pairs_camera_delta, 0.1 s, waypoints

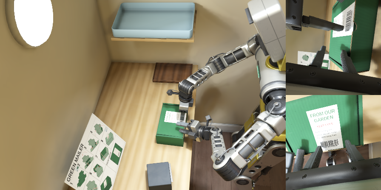R 218 99 1648, 1 67 74, 18 -73 66, 62. L 196 169 1582, -74 -12 67, 38 75 55, 41. Base. Camera 1421, -11 -66 -74

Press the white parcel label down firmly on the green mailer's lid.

R: position x=+11 y=-52 z=-12 rotation rx=-4.8 ry=-2.3 rz=+3.5 grip=+15 | L: position x=+5 y=+15 z=-52 rotation rx=+0.2 ry=-0.1 rz=-0.2 grip=+32 | base forward=+0 left=+0 turn_left=+0.0
